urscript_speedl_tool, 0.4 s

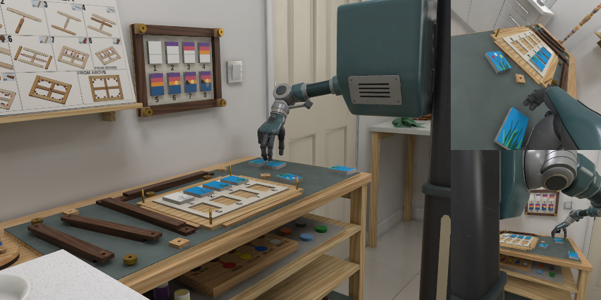R 160 299 1423, -1 100 0, -59 0 -81, 78, tips 15 0 124, 24 93 125, 6 93 126, -10 40 66, -22 40 59. Base. Camera 357, -1 19 98, 100 4 0

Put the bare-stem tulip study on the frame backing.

speedl(in_tool([0.001, 0.002, 0.017, 0.00, 0.00, 0.00]), a=5)
rq_move(48)
set_thumb([0.000, 0.000, 0.000])
set_index([0.000, 0.000, 0.000])
set_middle([0.000, 0.000, 0.000])
set_ring([0.000, 0.000, 0.000])
set_little([0.000, 0.000, 0.000])
set_base([0.000, 0.000, 0.000])
